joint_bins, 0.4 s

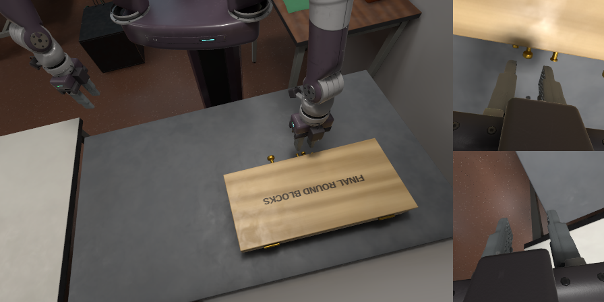R joints 25 6 43 113 0 18 -119, 312 -307 952, 0 0 -100, 100 6 0, 44. L joints 31 31 40 92 5 13 -16, 384 374 871, 7 2 -100, 34 -94 1, 30. Torso joints 765. Base. Camera 732 252 1475, -45 -15 -88, -13 99 -10

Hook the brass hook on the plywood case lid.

128 128 128 128 128 128 128 120 129 151 133 112 134 116 121 80 128 128 128 128
